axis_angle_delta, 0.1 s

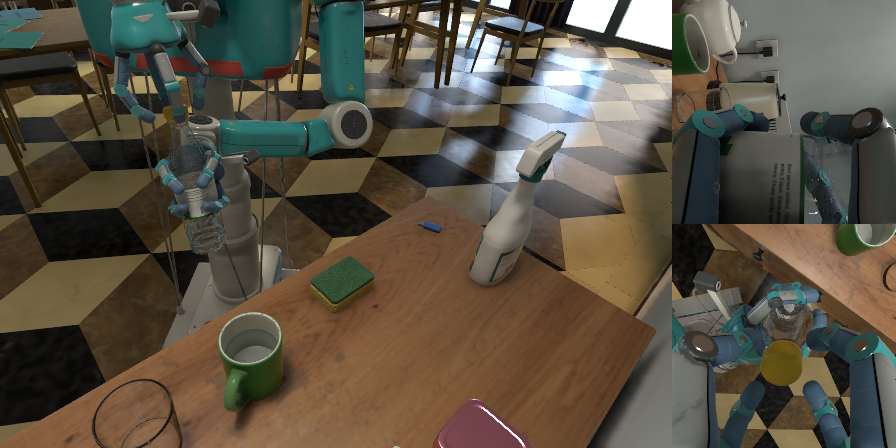R 458 102 299, 10 17 -98, 56 -82 -8, 49, tips 0 -32 123, 31 0 123, 0 31 123, -32 0 123. L 510 126 194, 96 25 12, -25 61 75, 32, tips 0 25 120, 24 0 119, 0 -20 119, -19 0 118. Camera 964 330 544, -77 0 -64, -5 100 6

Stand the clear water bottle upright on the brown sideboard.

right position: -0.2 -0.5 2.6; gripper: 5.0; index: 0.1 0.0 0.0; middle: 0.0 0.0 0.0; ring: 0.0 0.0 0.0
left position: 0.0 0.0 0.0; gripper: 1.7; thumb: 0.0 -1.5 -0.5; index: -1.6 0.0 -0.5; middle: 0.1 2.0 -0.8; ring: 1.6 0.0 -0.6
